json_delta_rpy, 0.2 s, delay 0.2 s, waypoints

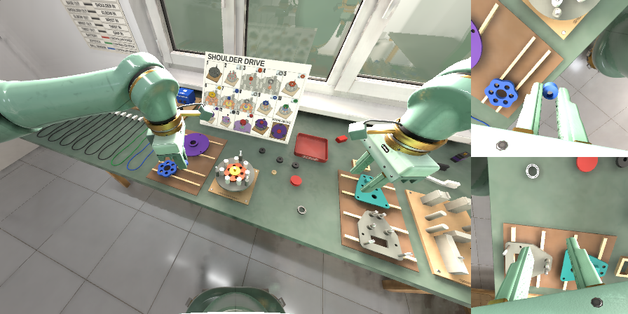R 406 -302 172, -1 0 -100, 100 0 -1, 40. L 470 143 158, 0 0 -100, -99 -14 0, 17. Base. Head 0 51. Camera 212 0 495, 63 0 -78, 0 -100 0

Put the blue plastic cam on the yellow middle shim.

{"right": {"position": {"x": 0.3, "y": 0.1, "z": -0.1}, "rotation": {"roll": 0.0, "pitch": -0.3, "yaw": 0.0}}, "left": {"position": {"x": 0.2, "y": 1.1, "z": -0.6}, "rotation": {"roll": 0.0, "pitch": 0.0, "yaw": 0.6}, "grip": 0.11}, "base": {"forward": -9.2, "left": -94.7, "turn_left": 4.3}}
